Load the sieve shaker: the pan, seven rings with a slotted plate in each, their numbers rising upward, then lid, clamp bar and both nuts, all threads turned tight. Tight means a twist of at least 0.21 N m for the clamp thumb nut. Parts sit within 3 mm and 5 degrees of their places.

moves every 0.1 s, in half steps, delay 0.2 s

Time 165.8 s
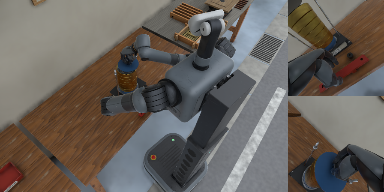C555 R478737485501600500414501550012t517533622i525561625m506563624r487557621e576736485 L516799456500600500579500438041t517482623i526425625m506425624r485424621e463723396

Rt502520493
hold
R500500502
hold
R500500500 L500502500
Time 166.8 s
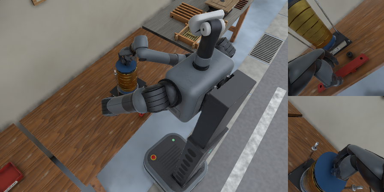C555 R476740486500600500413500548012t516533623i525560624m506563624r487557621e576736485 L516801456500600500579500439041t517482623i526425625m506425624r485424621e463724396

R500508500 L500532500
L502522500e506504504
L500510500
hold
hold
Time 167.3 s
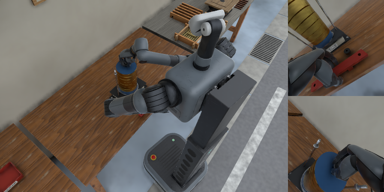C555 R476744486499600500413499549012t516532623i525560624m506562624r487557621e578737485 L515809456500600500580500440041t517482623i526425625m506425624r485424621e466727396

hold
Rt502511497i500494498m500496498 L500502500t500495500i500505500m500505500r500505500
R500500500t500499500i500499500m500499500 L498504500
Ri500501500m500501500r500501500 L498504500i500505500m500505500r500505500
Rt500499500i500502500m500502500r500502500 Lt500496500i500505500m500505500r500505500
Rt500499500i500502500m500502500r500503500 Lt500497500i500505500m500505500r500505500
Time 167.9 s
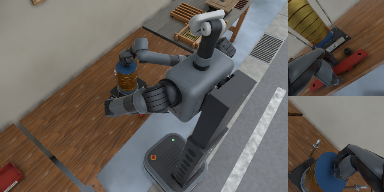C555 R476744486500600500413500549015t516531623i525561625m506563624r487557621e578737485 L515810456500600500580500440032t517478623i526429625m506429624r485429621e466727396

Rt500498500i500503500m500503500r500504500 Lt500497500i500505500m500505500r500505500
Rt501493500i501509500m500507500r499510500 Lt500496500i499505500m500499500r501506500
Ri501511500r499510500 Lt500494499i500504499m500501499r500506500
Ri501511500m500503500r499509500 Lt502479494i499511497m500505498r500504499
Ri501508500 Lt504466486i499518493m500510496r500506498
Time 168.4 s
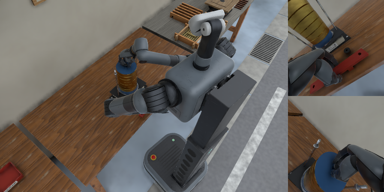C555 R476744486500600500413500548025t516526623i525566624m506569624r486564621e578737485 L515810456500600500580500440026t517476624i525434625m506433625r486434622e466727396

Lt504463484i498520492m500510496r501507497
Ri500502500 L500498500t504463484i498522491m500511496
Ri500500501 L500492500
Ri500498500 L500482500r500506498
Rt501507500m500498500 L500470502
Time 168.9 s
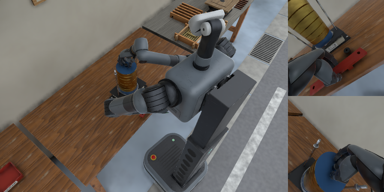C555 R476744486500600500413500548033t517523623i526575624m506570624r485571621e578737485 L515810456500600500580500440022t517473623i525435625m506435624r486435621e466727396

Rt502518496i499491498m500495498 L500464500
Rt503526493i499487498m500493498 L500474500
Rt499494501i500498501m500502501
Rt499486503
Rt498483503i500505501m500504501 L500498500
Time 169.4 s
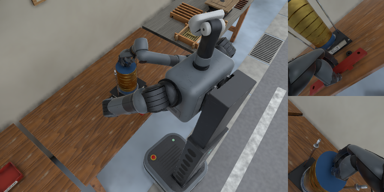C555 R476744486500600500413500548015t518535621i525567623m506567623r485571621e578737485 L515804456500600500580500440022t517473623i525435625m506435624r486435621e464726395

R500498500t499491501i500504500
R502480500t500495500i501508500m500505500r500504500
R506462498500502500500i501506501m500504500
R526456493500508500500i500503500
R552462487500514500500i500499500
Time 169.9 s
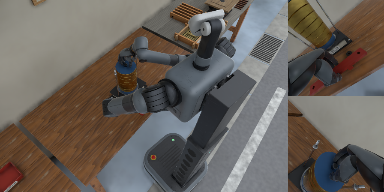C555 R476741486500600500413500549037t516519624i526574625m506573625r485573621e577737485 L515804456500600500580500440022t517473623i525435625m506435624r486435621e464725395

R578478488500518500500
R594498492500522500500
R598522506500526498500 L502498500
R592542522500526498500
R577560534500524498500t500501500
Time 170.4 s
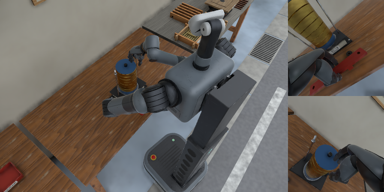C555 R494736484499600500422499562039t517518624i526574625m506575625r485575621e584740483 L515804456500600500580500440022t517473623i525435625m506435624r486435621e464725395

R563572539500522498500e592508486
R555578539500520498500
R553582539500518498500
R555584537502516500500
R555582533502516500500
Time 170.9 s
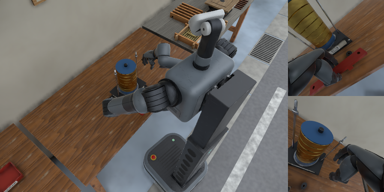C555 R513754493500600500437500578039t517519624i526574625m506575625r485575621e609744478 L515804456500600500580500440022t517473623i525435625m506435624r486435621e464725395

R555582531500516500500
R557580531500514500500
R557580531500514500500e558486477
R555578529500514500500e548486481
R548566523502512500500e536488481
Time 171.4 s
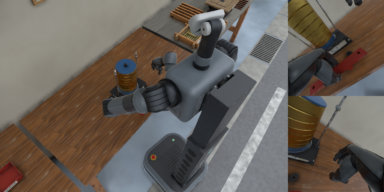C555 R528776503500600500449500586039t517519624i526574625m506575625r485575621e628742470 L515804456500600500580500440022t517473623i525435625m506435624r486435621e464725395

R538548517502510500500
R520526510
hold
hold
hold
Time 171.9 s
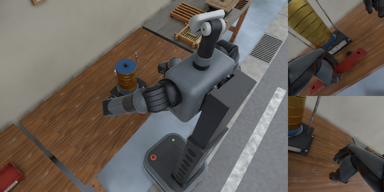C555 R538790508500600500457500590039t517519624i526574625m506575625r485575621e637740465 L515804456500600500580500440022t517473623i525435625m506435624r486435621e464725395

hold
L488482496e486484500
L476462492
L462440491
L454422493t503464485e456450475
L458408501500498500500e460446481
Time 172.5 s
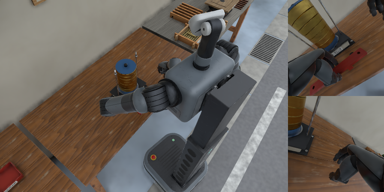C555 R538790508500600500457500590039t517519624i526574625m506575625r485575621e637740465 L512798455500600500580500440022t517473623i525435625m506435624r486435621e461722394

L468404511500494500500e470454491
L480402522500492502500e480464506
L487402532500492502500e488470520
L495402538500492500500e493472530
L499402540500494500500e497474534
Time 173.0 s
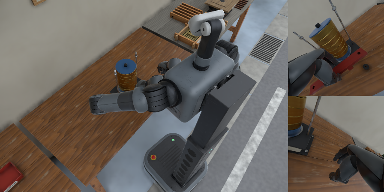C555 R538790508500600500457500590039t517519624i526574625m506575625r485575621e637740465 L503773458500600501583501444022t517473623i525435625m506435624r486435621e452710390

L495402540500498502500e497472534
L489404538500502502500e493466528
L477408538502506502500e488458514
L461412539502508502500e484452500
L449420543500510500500e482452490
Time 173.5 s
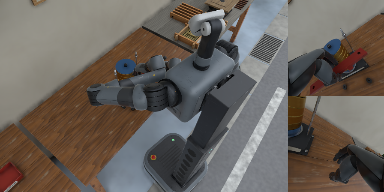C555 R538790508500600500457500590039t517519624i526574625m506575625r485575621e637740465 L501747469500600501584501445022t517473623i525435625m506435624r486435621e451702398

R500500498 L439432547500512500500e482452484
L431452551502514500500e484462476
L427472553502514500500e488472476
L435492545502510502500e492484482
L449504533502508502500e496490490
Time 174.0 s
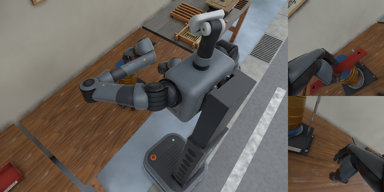C555 R538790508500600500457500590039t517519624i526574625m506575625r485575621e637740465 L485729482500600502577501436022t517473623i525435625m506435624r486435621e446690395

L472506519
hold
hold
L502500500
L500500500
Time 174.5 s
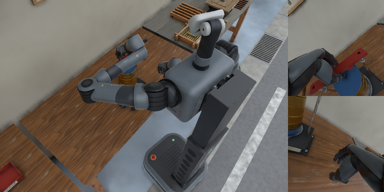C555 R538790508500600500457500590039t517519624i526574625m506575625r485575621e637740465 L476730488499600502574502433022t517473623i525435625m506435624r486435621e445687393

hold
hold
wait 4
L502496498
hold
hold
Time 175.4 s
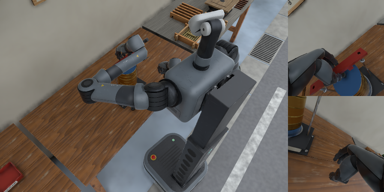C555 R538790508500600500457500590039t517519624i526574625m506575625r485575621e637740465 L476730488499600502574502433022t517473623i525435625m506435624r486435621e445687393

L500498500
hold
L500502500
L498504500500496498500
L498506502
L498506502500496500500
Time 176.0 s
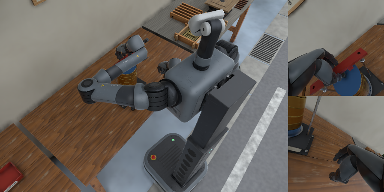C555 R538790508500600500457500590039t517519624i526574625m506575625r485575621e637740465 L476730488499600502574502433022t517473623i525435625m506435624r486435621e445687393

L500506500
L500506498
L500508498
L500506500
L502504500
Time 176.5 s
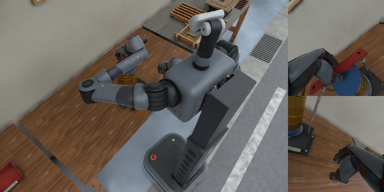C555 R538790508500600500457500590039t517519624i526574625m506575625r485575621e637740465 L476732488500600502576502435022t517473623i525435625m506435624r486435621e445689393

L500504500
hold
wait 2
L500500500
L500504500
L500508500
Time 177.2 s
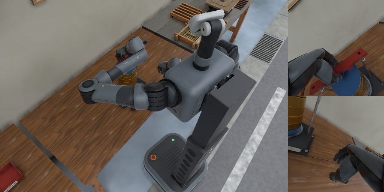C555 R538790508500600500457500590039t517519624i526574625m506575625r485575621e637740465 L476734488500600502576502435022t517473623i525435625m506435624r486435621e446690393

L500508500
L502506500
L502504500
L500504500
L500504500
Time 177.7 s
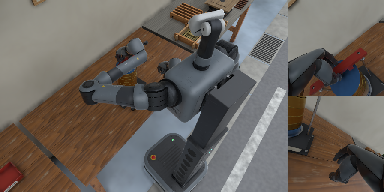C555 R538790508500600500457500590039t517519624i526574625m506575625r485575621e637740465 L476736488499600502576502435022t517473623i525435625m506435624r486435621e446691393

hold
L500500500
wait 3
L500500498
L500504498
L498508500
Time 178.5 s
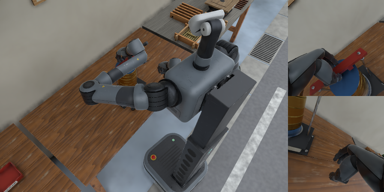C555 R538790507500600500457500590039t517519624i526574625m506575625r485575621e637740465 L476737489499600502576502435022t517473623i525435625m506435624r486435621e446691393

L500508500
L500510500
L500514500
L500516500
L498500502
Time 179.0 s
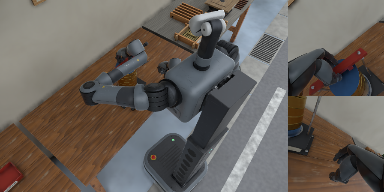C555 R538789507500600500457500590039t517519624i526574625m506575625r485575621e637740465 L476738488499600503576503435022t517473623i525435624m506435624r486436621e446692393

L498498500
hold
Li498521492m500510497r500506498
L500496500
hold
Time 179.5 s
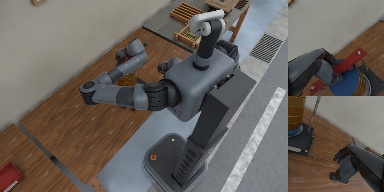C555 R538790508500600500457500590039t517519624i526574625m506575625r485575621e637740465 L476738488500600502576502435022t517473623i525435624m506435624r486436621e446692393

hold
L502502500
L502506498
L502508500
L502506500
L502506498
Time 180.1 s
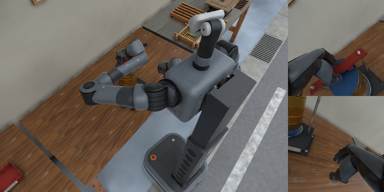C555 R538790508500600500457500590039t517519624i526574625m506575625r485575621e637740465 L476739488499600502576502435022t517473623i525435625m506435624r486436621e446692393

L500504498
hold
hold
R488506486500506500500 Lt502472490i499516495m500508497r500504498
R477514470500516500500 Lt501490498i500506499m500503499r500502500
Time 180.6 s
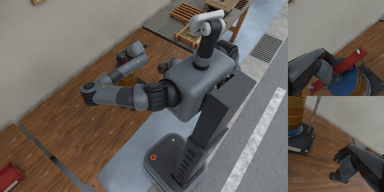C555 R538790508500600500457500590039t517519624i526574625m506575625r485575621e637740465 L476741488499600502576502435022t517473623i525435625m506435624r486436621e446693393

R463520453500524500500 Lt500501500i500499500m500499500r500499500
R451526439500530500500 L500496498t500501500i500499500m500499500r500499500
R445530433502534500500 Lt500501500i500498500m500498500r500498500
R445532433502534500500e421528456 L500494500t500501500i500498500m500498500r500497500
R447532433500534500500e423520464 L500478500t500505500i501495500m500494500r499494500
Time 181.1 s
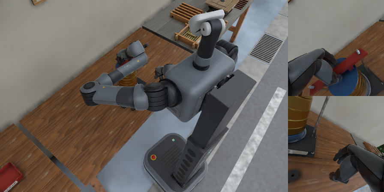C555 R530794498500600500472500596039t517519624i526574625m506575625r485575621e626747458 L476740488499600502576502435026t517476624i525433625m506434625r486434621e446693393

R449532435500534500500e426512483 L498460496500504500500t500508499i501492499m500492500r499491500
R461530445500528502500e440506489 L492452484500512500500t500506500i501494500
R473524461500520500500 L487454470500522500500t500503500
R486514478500510500500 L485462458500530498500
R494504490500504500500 L481472450500534498500t500499500
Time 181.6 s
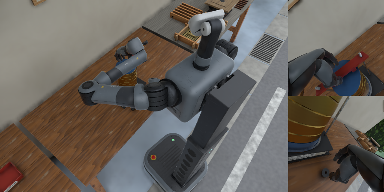C555 R516803481500600500504500600039t517519624i526574625m506575625r485575621e606751450 L475733487499600502573502432040t517482623i526426624m506426625r485426621e445689391

L481478448500536500500
L481482448500538500500
L481488448498538500500
L483492450498536500500
L489496458500530500500
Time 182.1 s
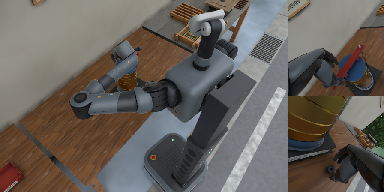C555 R514805478500600500509500600039t517519624i526574625m506575625r485575621e602752448 L471726475500600503551502414041t517482624i526425625m506425625r485424621e443680367

L493498468500522500500e515498448
L493500472500520498500e513540456
L491506468500524498500e519562456
L487510458500530500500e525554450
Re500498502 L489518452500534502500e529522447
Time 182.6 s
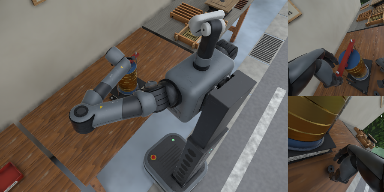C555 R514805478500600500509500600039t517519624i526574625m506575625r485575621e602752448 L467724463501600502522502403041t517482624i526425625m506425625r485424621e448676350

L493526452500536502500e527484451
L497538456500536500500e521466460
L499552460498536500500e517472472
L501560464498538502500
L503570466500538500500
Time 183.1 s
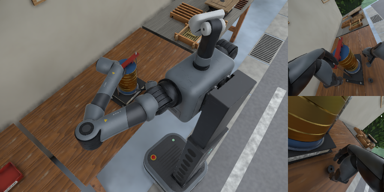C555 R514805478500600500509500600039t517519624i526574625m506575625r485575621e602751448 L465731451502600502490502401041t517482624i526425625m506425625r485424621e455679336

L505578468500536500500
L507584470500536502500
L511588472500538502500
L511594472500538500500
L509596474500538500500
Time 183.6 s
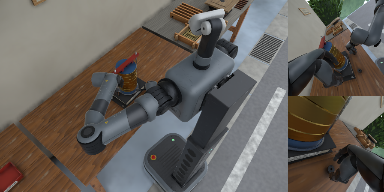C555 R514805478500600500509500600039t517519624i526574625m506575625r485575621e602751448 L465751441501600501456501410041t517482624i526425625m506425625r485424621e457683334

L510598476500538502500
L510600476500536502500
L510600476500536502500
L508592480500534502500
L506576484500528502500
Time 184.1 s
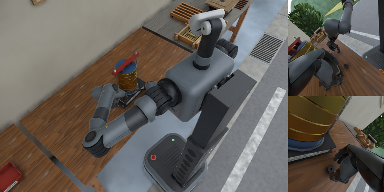C555 R514805478500600500509500600039t517519624i526574625m506575625r485575621e602751448 L468778434501600500427501431041t517482624i526425625m506425625r485424621e458700337

L506552488500520502500
L504524494
hold
hold
hold
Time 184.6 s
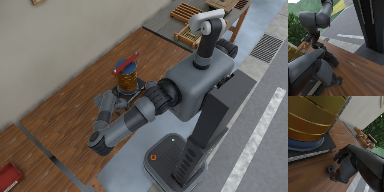C555 R514805478500600500509500600039t517519624i526574625m506575625r485575621e602751448 L470795430500600500414500449041t517482624i526425625m506425625r485424621e460710342

hold
hold
L498500502
hold
hold
hold
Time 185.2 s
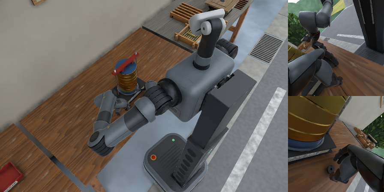C555 R514805478500600500509500600039t517519624i526574625m506575625r485575621e602751448 L470795430500600500414500449041t517482624i526425625m506425625r485424621e460710342

R500514500
R500528498
R500534498
R500530500
R500520500
R500510500
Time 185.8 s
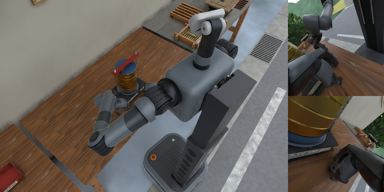C555 R514810478500600500509500600039t517519624i526574625m506575625r485575621e602751448 L470795430500600500414500449041t517482624i526425625m506425625r485424621e460710342

hold
hold
hold
R500502500t500505500i500495500m500494500r500495500
R500506500
Rt500505500i499495500
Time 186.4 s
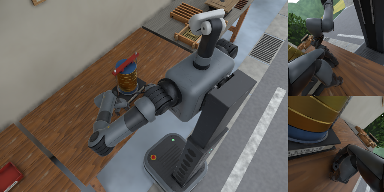C555 R514813478500600500509500600039t517519624i526574625m506575625r485575621e601751448 L470795430500600500414500449041t517482624i526425625m506425625r485424621e460710342

Rt500505500i499494500m500494500r500495500
Rt500505500m500494500r500495500
Rt500505500i499494500m500494500
Rt500501500i499494500m500499500r500495500
Rt500502499i500498499m500498499r500495500
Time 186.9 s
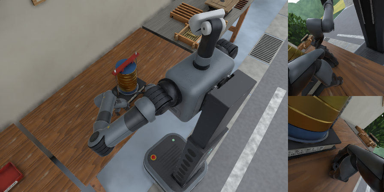C555 R514813478500600500509500600025t517525624i525566625m506566625r486567621e601751448 L470795430500600500414500449041t517482624i526425625m506425625r485424621e460710342

Rt501511497i500495498m500496498r501493500
Rt502520495i499491497m500493498
Rt503527492i499488496m500492497
R500500500t502518495i499491497m500494498
R500494500t502519495i499490497m500492497
